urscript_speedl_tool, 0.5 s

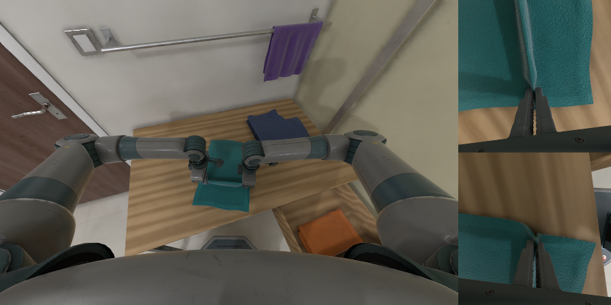R 78 675 292, 0 100 0, -9 0 -100, 6. L -115 674 310, 0 100 0, -9 0 -100, 5. Base. Head 0 54. Camera 1483, 0 82 58, 100 0 0

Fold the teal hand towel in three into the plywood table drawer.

speedl(in_tool([0.004, -0.018, -0.109, 0.02, 0.01, -0.03]), a=5) # right
rq_move(247) # right
speedl(in_tool([0.006, -0.012, -0.109, 0.02, 0.00, -0.02]), a=5) # left
rq_move(246) # left
set_base([0.000, 0.000, 0.000])
set_head([0.00, 0.00])
